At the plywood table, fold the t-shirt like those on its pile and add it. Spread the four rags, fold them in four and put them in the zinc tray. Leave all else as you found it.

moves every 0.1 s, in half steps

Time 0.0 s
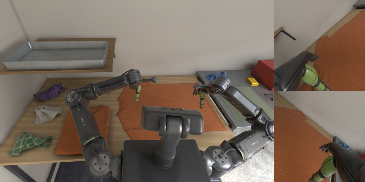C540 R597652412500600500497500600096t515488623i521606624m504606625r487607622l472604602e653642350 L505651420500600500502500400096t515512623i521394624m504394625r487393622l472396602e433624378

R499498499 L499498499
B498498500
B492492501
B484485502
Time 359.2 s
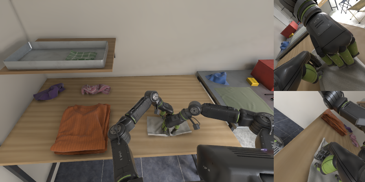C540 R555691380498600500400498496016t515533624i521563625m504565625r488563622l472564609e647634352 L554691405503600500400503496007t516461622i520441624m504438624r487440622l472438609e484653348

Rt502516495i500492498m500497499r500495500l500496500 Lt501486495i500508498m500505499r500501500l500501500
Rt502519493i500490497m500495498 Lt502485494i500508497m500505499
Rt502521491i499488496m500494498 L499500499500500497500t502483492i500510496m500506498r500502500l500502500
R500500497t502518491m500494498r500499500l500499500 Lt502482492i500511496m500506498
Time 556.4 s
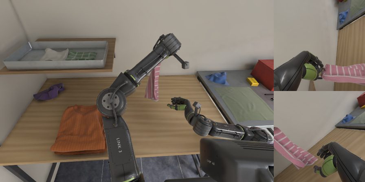C540 R553646398424531557560500580034t514522625i521572626m504572625r487572622l472574609e646655348 L534591421461580546442518421000t519454622i523442626m504450623r487452622l472449609e484587335

R464496487497520497500 L501504499500488500500
R461498490496520496500t500499500 L503504500500488500500
R467498492497516497500 L503502500500490500500
R477498493499512499500 L501500499500492500500
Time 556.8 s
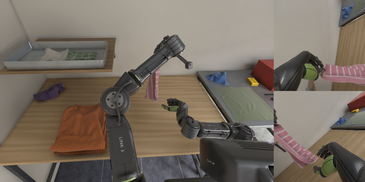C540 R546646396433534566570500571035t515522625i521572626m504572625r487573622l472575609e630655353 L534593421458580543449518416000t519454622i523442626m504450623r487452622l472449609e487586336

R488498495
L503498497
hold
hold
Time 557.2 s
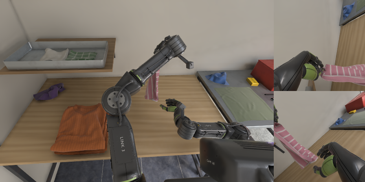C540 R544646396435534568572500569035t515522625i521572626m504572625r487573622l472575609e627655354 L534593421457580542450518415000t519454622i523442626m504450623r487452622l472449609e488586336

hold
hold
hold
hold
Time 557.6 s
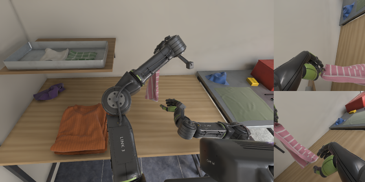C540 R544646396435534568572500569035t515522625i521572626m504572625r487573622l472575609e627655354 L534593421457580542450518415000t519454622i523442626m504450623r487452622l472449609e488586336

hold
hold
hold
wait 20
R494496500499504499500
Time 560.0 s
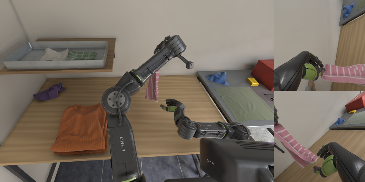C540 R544646396435534568572500569035t515522625i521572626m504572625r487573622l472575609e627655354 L534593421457580542450518415000t519454622i523442626m504450623r487452622l472449609e488586336

R490496502499508499500t500501500r500499499l500499500e475490507
R483494507499512499500 Le504494496
R481494510498516496500t500502500i500498500m500499500r500499500
R478494513497518497500t500501500i500499500l500499500
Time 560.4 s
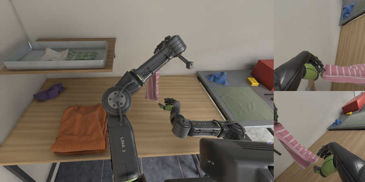C540 R541646398442536573578500563034t515523625i521571626m504572625r487572621l472574609e620653356 L534593421457580542450518415000t519454622i523442626m504450623r487452622l472449609e488585335

R478494515499516499500t500502500i500498500r500499500
R481494518499512499500t500501500i499500500m500499500
R484496521499508499500
R487496521500506500500t500499500
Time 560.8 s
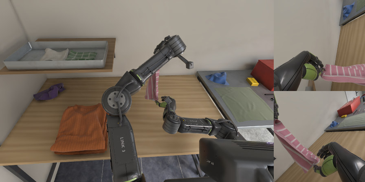C540 R537645403449538577584500555032t515524625i521570626m504570625r487571621l472573609e611652356 L534593421457580542450518415000t519454622i523442626m504450623r487452622l472449609e488585335

R490496520t499500500l500499500
R491496522500504500500t499500500i501499500e490490502
R493496523t500501500
R495496517t501500500
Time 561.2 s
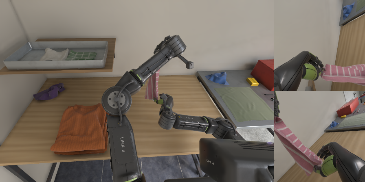C540 R535645408451538579585500552031t515524625i521570626m504570625r487571621l472572609e608650356 L534593421457580542450518415000t519454622i523442626m504450623r487452622l472449609e488585335

R498498511
R500498506
hold
hold
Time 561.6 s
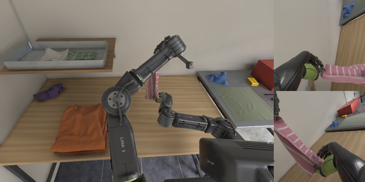C540 R535645410451538579585500552031t515524625i521569626m504570625r487571621l472572609e608650356 L534593421457580542450518415000t519454622i523442626m504450623r487452622l472449609e488585335

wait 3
R500498500t500503500i500498500m500499500r500497500l500497500
Rt500509498i499495499m500498499r500494500l500495500
R499496501t500503499i500498499
Rt500509498i500494499m500497500r500495500l500495500
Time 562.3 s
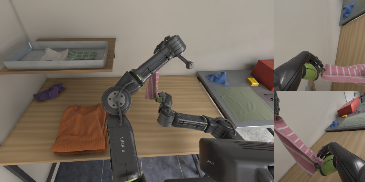C540 R535645410451538579585500552023t515529623i521566625m504568625r487565621l472568609e608650356 L534593421457580542450518415000t519454622i523442626m504450623r487452622l472449609e488585335

R500498503t500501501i500497501m500496501
Rr500495500l500495500
Rt500500501i500496500m500495500
Rt500503501m500494500
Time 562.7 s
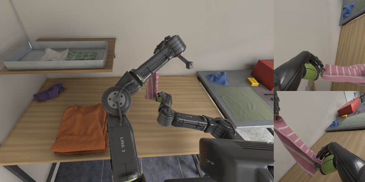C540 R534645411451538579585500552015t515532624i521561625m504563625r487560621l472562609e608650356 L534593421457580542450518415000t519454622i523442626m504450623r487452622l472449609e488585335

Rt500506498i500495499m500498499
Rt500502500i500499500m500498500
Rt500504499i500498500m500498500r500495500l500494500
Rt500506498i500497499m500497499
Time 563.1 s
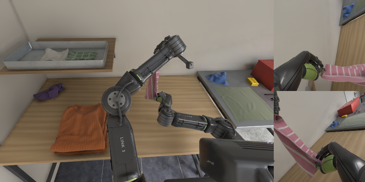C540 R534645411451538579585500552007t515537624i521558625m504559625r487557622l472559609e608650356 L534593421457580542450518415000t519454622i523442626m504450623r487452622l472449609e488585335

Rt500507498i500496499r500495500
Rm500498499
Rt501508497i499495498m500497499
Rt502515494i499492497m501496499
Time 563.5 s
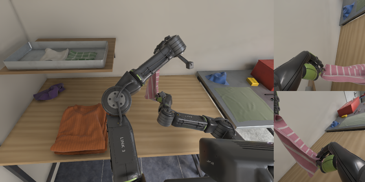C540 R535645411451538579585500552000t515542622i521555624m504556624r487554621l472556609e608650356 L534593421457580542450518415000t519454622i523442626m504450623r487452622l472449609e488585335

Rt503521490i499488495m501494498l500499500
Rt503522490i500487495r500499500
Rm500495498
Rt503522489i499485494m500494498r500498500l500499500
Rl500498500
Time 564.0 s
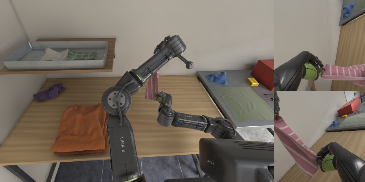C540 R535645411451538579585500552000t515545622i522555625m504555624r487552622l472554609e608650356 L534593421457580542450518415000t519454622i523442626m504450623r487452622l472449609e488585335

hold
Rt503522489r500499500
Ri498484494
Rm500494498
Rm500493497r500499500l500499500
Rt504523488i500484493
R504496496500498500500t504524488m501493497r500499500 L501498496
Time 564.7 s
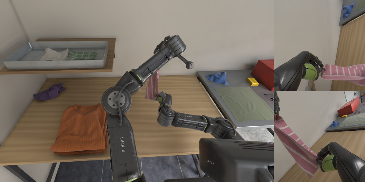C540 R535645411451538579585500553000t515544622i523554625m504554624r487550622l472552609e608650356 L534593421457580542450518415000t519454622i523442626m504450623r487452622l472449609e488585335

R511496491500492500500 L498498493500504497500
R520498486499486499500l501499500 L495498488500508494500
R529496480499480499500 L495500482498512493500
R533494475497478497500e566500498 L495502479497514492500
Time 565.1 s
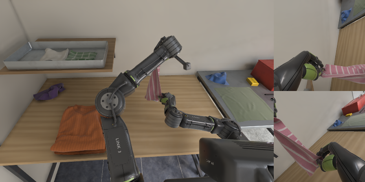C540 R539644407443539572578500562000t515546622i525554625m504554624r487550622l473551609e616651356 L533593419463582544445519419000t519454622i523442626m504450623r487452622l472449609e483586334

R534494477496476496500r500499500 L495502479498514490500
R534494480496476496500 L493504478498516490500
R534494480496476496500 L492504476497516489500
R533492481494476495500 L492504476497516489500
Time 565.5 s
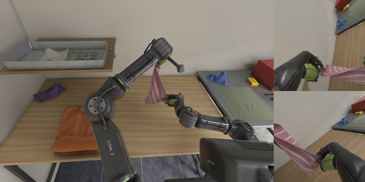C540 R546644403433544559566500575000t515546622i525554625m504554624r487549622l473551609e630651355 L532595415475585546438522425000t519454622i523442626m504450623r487452622l472449609e474589333

R534492482495478493500 L493506475495516490500
R536492484495478493500e564486482 L491506474495516490500
R536490487494478492500 L491508474495516490500
R538488488494478492500 L493510472495516490500
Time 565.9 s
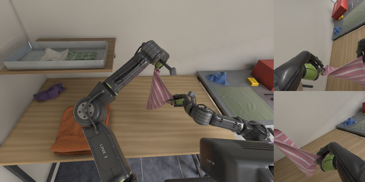C540 R553642399427550546553500585000t515546622i525554625m504554625r487549622l473551609e644648351 L530597409486588546431524432000t519454622i523441626m504450623r487452622l472449609e466593331

R535486488495478490500i495484493m500492497 L493510472495516490500
R535482488495478488500 L493512472494516489500
R533480490495478488500 L493512469492516491500
R532482488495480488500 L493514469494518492500
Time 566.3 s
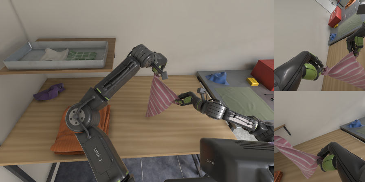C540 R560640397425558532539500592000t513546621i521555625m504554625r487549622l473551609e655644346 L529600403498590543425527440000t519454622i523441626m504450623r487452622l472449609e459599329

R532482488495480488500t505522489i499482492 L494512471494518492500
R529478488495480488500 L494512471494516492500
R528474490496480486500m501492496l500499500 L494512471493516493500
R525472490498480485500i494485494 L496514472493518493500
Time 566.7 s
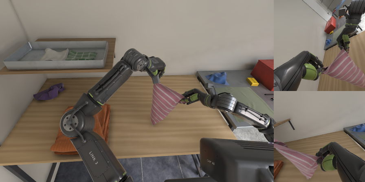C540 R566635394427566519524499597000t514548621i526551624m504554625r487549622l473551609e661639342 L528603397508592538419528449000t519454622i523441626m504450623r487452622l472449609e454604328

R523470489498482485500i494488494 L496514472494516495500l500501500
R522466490498482485500t505521489i495487494r500499500 L496512472494516495500
R521462489498482485500i496486493m501491496 L496512472493516496500
R521462489499482483500 L496512472493516496500
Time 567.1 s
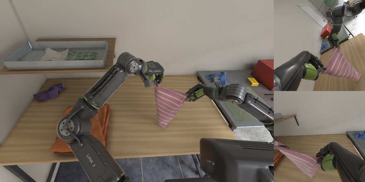C540 R571629391434575508511499599000t513548621i523552625m503555625r487548622l473550609e664633341 L528606391516593532414529458000t519454622i523441626m504450623r487452622l472450609e451608327

R521462489499482483500 L496514472493516496500e487514491
R519460490499484483500e497462500 L496514472493516496500
R518460489499484483500 L496512472493516496500
R518460489500482482500 L496512472493516496500
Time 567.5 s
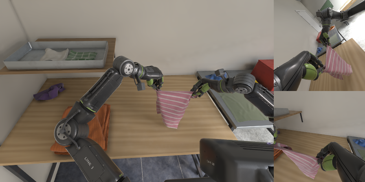C540 R575621389444583499498499600000t512549621i521552625m503555625r487548622l473550609e663626341 L527610385523594525411530467000t519454622i524441627m504450623r487452622l472450609e448612325

R518460489500482482500 L497514473493516496500
R515464492501486484500 L497512476494514498500
R514472494499490489500i498484493 L496510480496510499500
R511480494501494493500 L496506486496506499500
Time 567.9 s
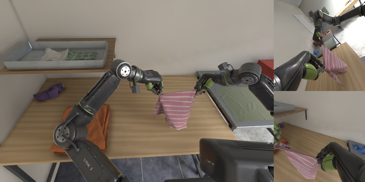C540 R578615387453588494487500599000t510549621i519554625m503556626r487548622l473550609e661620342 L527612381527594519409531474000t519453622i524440627m504450623r487452622l472450609e446615324

R507488498500498497500 L495502493497504500500
R506496500 Li496523491
R506498500500500500500
R506498500
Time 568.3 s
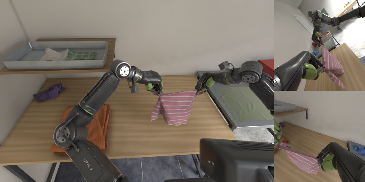C540 R578614387454588493486500599000t509549620i518554626m503557627r487548622l473550609e660619342 L527613380528594518408531475000t519453622i522439627m504450623r487452622l472450609e446616324

hold
hold
hold
hold
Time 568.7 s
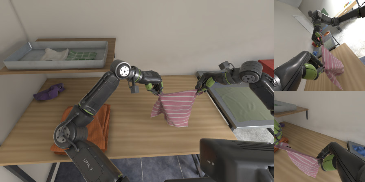C540 R578614387454588493486500599000t509549620i518554626m503557627r487548622l473550609e660619342 L527613380528594518408531475000t519453622i522439627m504450623r487452622l472450609e446616324

hold
hold
hold
hold
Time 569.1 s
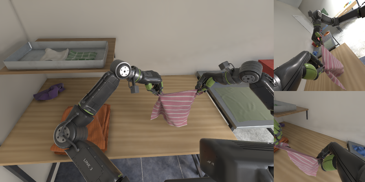C540 R578614387454588493486500599000t509549620i518554626m503557627r487548622l473550609e660619342 L527613380528594518408531475000t519453622i522439627m504450623r487452622l472450609e446616324

hold
hold
hold
hold
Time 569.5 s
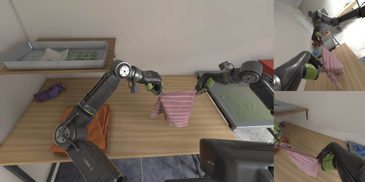C540 R578614387454588493486500599000t509549620i518554626m503557627r487548622l473550609e660619342 L527613380528594518408531475000t519453622i522439627m504450623r487452622l472450609e446616324

hold
hold
hold
hold
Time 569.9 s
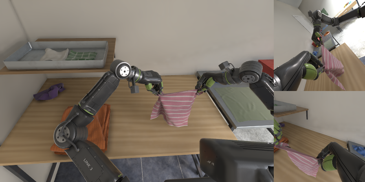C540 R578614387454588493486500599000t509549620i518554626m503557627r487548622l473550609e660619342 L527613380528594518408531475000t519453622i522439627m504450623r487452622l472450609e446616324

hold
hold
hold
hold
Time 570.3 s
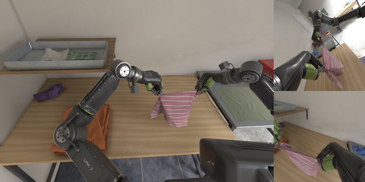C540 R578614387454588493486500599000t509549620i518554626m503557627r487548622l473550609e660619342 L527613380528594518408531475000t519453622i522439627m504450623r487452622l472450609e446616324

hold
hold
hold
hold
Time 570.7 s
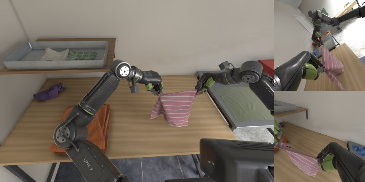C540 R578614387454588493486500599000t509549620i518554626m503557627r487548622l473550609e660619342 L527613380528594518408531475000t519453622i522439627m504450623r487452622l472450609e446616324

hold
hold
hold
hold
